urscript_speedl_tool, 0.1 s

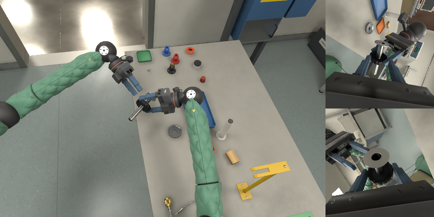R -19 852 548, -93 35 2, 34 92 -21, 69. L -57 824 598, 64 46 -61, 40 -88 -24, 50. Camera 1837, 6 85 53, 100 -7 0

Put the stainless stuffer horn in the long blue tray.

speedl(in_tool([0.001, -0.001, 0.003, 0.00, 0.00, 0.00]), a=5) # right
rq_move(118) # right
speedl(in_tool([-0.160, 0.004, 0.037, 0.03, 0.43, 0.15]), a=5) # left
rq_move(139) # left
